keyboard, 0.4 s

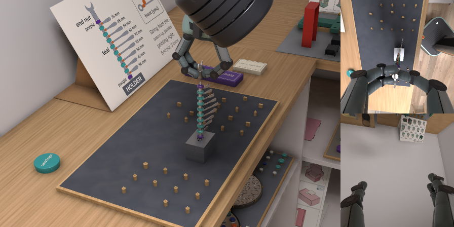R 877 -110 1089, 12 39 91, -99 -5 16, 126, tips 0 -75 146, 12 74 147, -12 74 147. L 40 511 966, -8 100 1, 89 7 -46, 0, tips 0 10 129, 12 -7 130, -12 -9 131. Base. Camera 1537, -2 53 85, 100 5 0

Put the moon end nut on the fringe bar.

L> f1 x1
